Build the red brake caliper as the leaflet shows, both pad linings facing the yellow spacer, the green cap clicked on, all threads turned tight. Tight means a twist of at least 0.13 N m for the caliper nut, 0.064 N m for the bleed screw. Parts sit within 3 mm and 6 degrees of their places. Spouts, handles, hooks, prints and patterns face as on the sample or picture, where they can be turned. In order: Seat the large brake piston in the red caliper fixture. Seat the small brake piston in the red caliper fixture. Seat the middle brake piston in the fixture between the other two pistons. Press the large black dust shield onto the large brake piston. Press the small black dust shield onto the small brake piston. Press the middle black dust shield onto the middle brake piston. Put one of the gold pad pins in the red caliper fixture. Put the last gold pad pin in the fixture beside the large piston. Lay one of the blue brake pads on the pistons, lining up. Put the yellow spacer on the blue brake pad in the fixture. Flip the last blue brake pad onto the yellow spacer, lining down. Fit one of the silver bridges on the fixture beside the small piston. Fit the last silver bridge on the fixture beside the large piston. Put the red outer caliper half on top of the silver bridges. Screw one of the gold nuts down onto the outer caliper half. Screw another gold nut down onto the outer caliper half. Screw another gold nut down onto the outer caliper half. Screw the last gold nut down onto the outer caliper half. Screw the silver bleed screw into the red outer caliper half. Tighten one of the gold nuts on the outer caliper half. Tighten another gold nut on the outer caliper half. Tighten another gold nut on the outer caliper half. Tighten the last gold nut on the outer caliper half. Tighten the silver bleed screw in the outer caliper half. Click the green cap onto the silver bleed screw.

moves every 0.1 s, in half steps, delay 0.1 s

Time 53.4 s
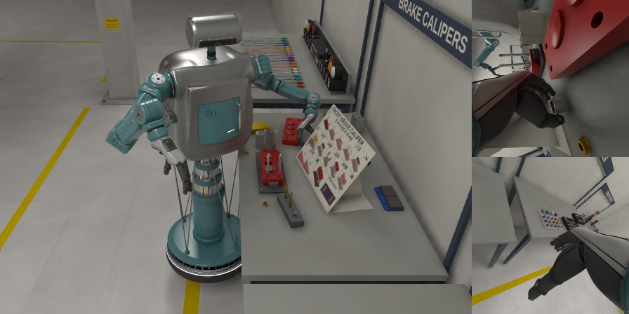C532 R459684524500600500564500424096t515488623i521606624m504606625e406681582 L594755704536571439586500551046t514484625i524423626m506423625e540705777

L500458500e494500500
L500468500e492506497
L500484500e494506498
hold
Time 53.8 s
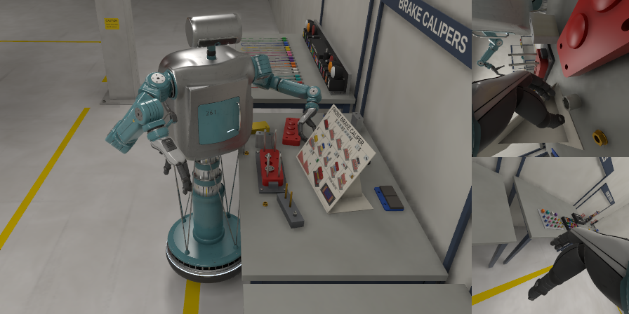C532 R459684524500600500564500424096t515488623i521606624m504606625e406681582 L594747704536571439586500551046t515484625i524423626m506423625e539704777

hold
L501488498507498505500t500502500i500498500m501498500
L501478496515494512500
L502474494529490526500e547476505
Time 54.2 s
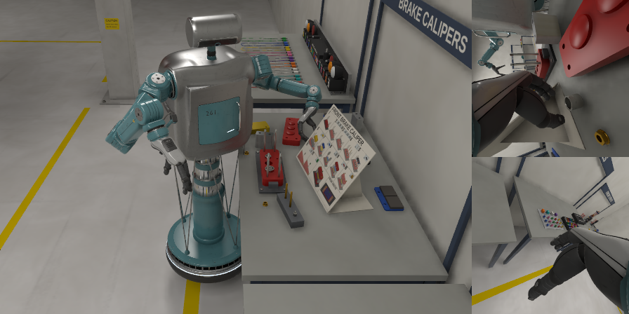C532 R459684524500600500564500424096t515488623i521606624m504606625e406681582 L594745704535574442586501552048t515485625i524422626m506422626e541702778

L505474493540486536500m500499500e569476498
L508472490549482541500e586478487
L506474489553478541500e594476477
L506478489553478537500
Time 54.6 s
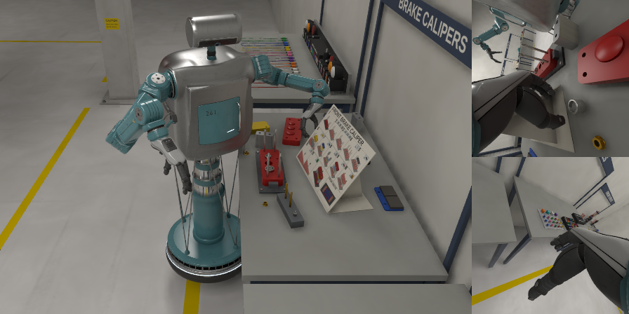C532 R459684524500600500564500424096t515488623i521606624m504606625e406681582 L595741704521591465580505560050t515486625i524421626m507421626e553699777

L505488491546482530500
L504504495531488520500
L501520498515492510500
L500518500505496504500
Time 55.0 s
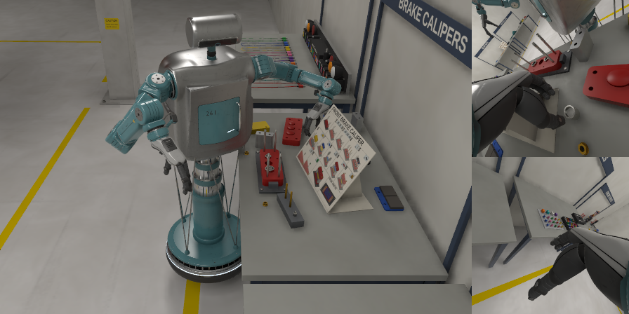C532 R459684523500600500564500424096t515488623i521606624m504606625e406681582 L595740703501600499571499571050t515486625i524421626m507421626e570692772

hold
hold
hold
L501518498
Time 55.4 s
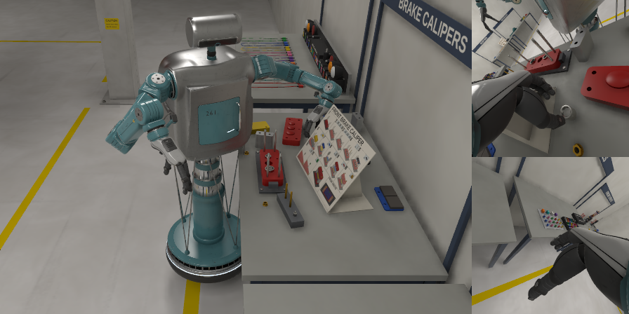C532 R459684524500600500564500424096t515488623i521606624m504606625e406681582 L595741703500600500570499571050t515486625i524421626m507421626e570692772

L503538499
L503550499
L503550499
L503546499
